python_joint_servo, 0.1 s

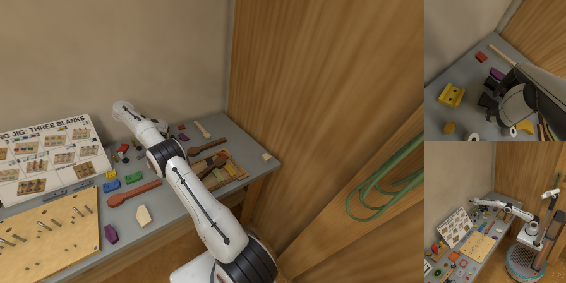R joints -12 65 34 -73 110 69, 814 19 19, -1 -2 -100, 0 -100 2, 21, tips 21 36 177, 21 96 178, 9 62 106, -14 57 94, -31 55 84. Torso joints 469. Base. Camera 17 117 671, 66 -36 -66, -48 -88 0
arm.servo_j([-0.211, 1.131, 0.594, -1.273, 1.926, 1.206])
arm.gripper.move(0.021)
arm.move_thumb(0.021, 0.036, 0.177)
arm.move_index(0.021, 0.096, 0.178)
arm.move_middle(0.009, 0.062, 0.106)
arm.move_ring(-0.014, 0.057, 0.094)
arm.move_little(-0.031, 0.055, 0.084)
torso.move(0.469)
base.move(0.000, 0.000, 0.000)

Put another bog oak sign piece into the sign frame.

arm.servo_j([-0.211, 1.127, 0.623, -1.259, 1.894, 1.236])
arm.gripper.move(0.022)
arm.move_index(0.021, 0.096, 0.177)
arm.move_middle(0.009, 0.062, 0.105)
arm.move_ring(-0.014, 0.057, 0.093)
arm.move_little(-0.030, 0.055, 0.084)
